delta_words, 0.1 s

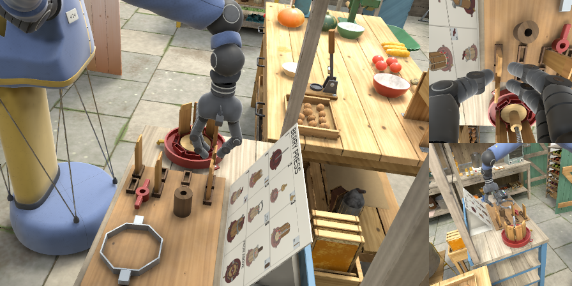R 63 641 870, -2 100 1, -99 -3 11, 20, tips 0 -22 177, 15 20 178, -15 20 178. Base. Camera 1689, 6 58 81, 99 -10 0

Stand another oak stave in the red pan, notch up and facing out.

R down 10 near 3 tipnear 1 open 1t500500500i500500500m500500500 B500500500
